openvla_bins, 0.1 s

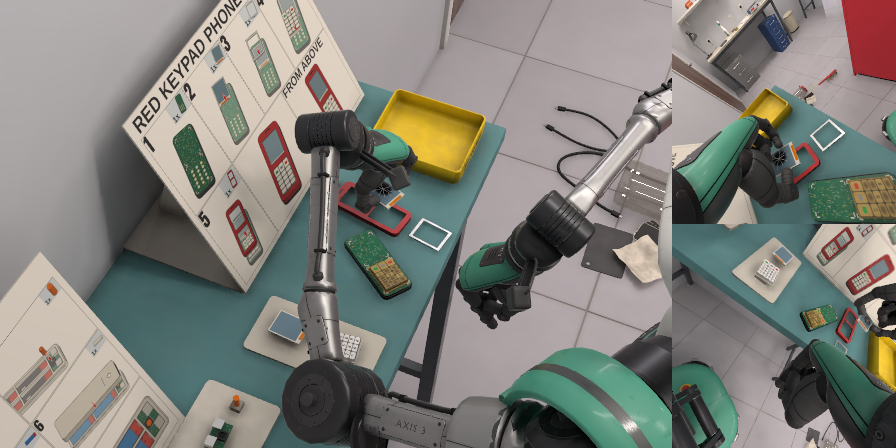R 210 128 1376, 23 70 68, -87 -17 47, 0, tips 21 44 80, 17 48 125, 6 44 74, -10 40 66, -22 38 60. L 68 -39 1457, -1 64 77, -66 57 -49, 19, tips 17 -24 106, 17 -70 107, 6 -45 63, -10 -42 56, -22 -41 51. Base. Camera 1164, 2 -62 -78

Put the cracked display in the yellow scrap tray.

128 128 128 128 128 128 0 128 128 128 128 128 128 128 128 128 128 128 128 128 128 128 131 121 134 127 120 119 9 128 128 128 128 128 128 128 128 128 128 128 128 128 128 128 128 128 128
